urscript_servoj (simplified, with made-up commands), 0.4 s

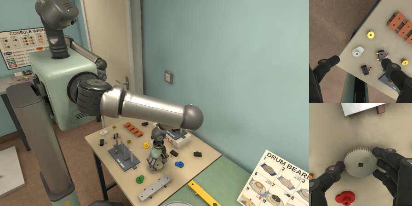R joints 75 42 -123 107 -50 -23 -18, 380 -224 30, 0 0 -100, -98 20 0, 55, tips 0 -37 145, 23 29 146, 0 36 147, -23 30 146. L joints 97 66 -123 135 -68 -17 -82, 333 297 188, 1 0 -100, 55 -84 1, 74, tips 0 47 145, 23 -98 133, 0 -45 146, -23 -101 131. Torso joints 938. Base. Camera -138 -809 939, 54 65 -53, 77 -64 0
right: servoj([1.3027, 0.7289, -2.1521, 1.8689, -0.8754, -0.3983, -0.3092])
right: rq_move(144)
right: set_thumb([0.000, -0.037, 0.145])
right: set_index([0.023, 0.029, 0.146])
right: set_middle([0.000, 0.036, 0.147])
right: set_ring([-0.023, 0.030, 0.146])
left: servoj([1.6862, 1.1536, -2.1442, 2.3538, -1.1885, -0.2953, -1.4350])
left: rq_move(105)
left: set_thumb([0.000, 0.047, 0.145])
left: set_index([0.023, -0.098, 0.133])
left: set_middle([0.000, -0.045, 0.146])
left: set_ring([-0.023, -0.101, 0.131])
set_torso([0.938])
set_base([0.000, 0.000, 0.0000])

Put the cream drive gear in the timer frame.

right: servoj([1.4623, 0.7349, -2.1236, 2.0869, -1.0420, -0.3645, -0.1844])
right: rq_move(174)
right: set_thumb([0.000, -0.030, 0.144])
right: set_middle([0.000, 0.028, 0.146])
right: set_ring([-0.023, 0.028, 0.146])
left: servoj([1.6846, 1.1538, -2.1450, 2.3523, -1.1866, -0.2967, -1.4371])
left: rq_move(104)
left: set_thumb([0.000, 0.047, 0.144])
left: set_index([0.023, -0.102, 0.129])
left: set_ring([-0.023, -0.104, 0.127])
set_base([0.000, 0.000, -0.0002])
